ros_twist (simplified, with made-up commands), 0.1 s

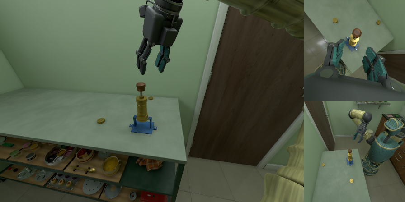R 488 -145 366, 49 9 -87, 17 -98 -1, 61. Base. Head -19 28. Camera 137 -30 421, 84 -28 -47, -32 -95 0

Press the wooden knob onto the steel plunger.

finished: true
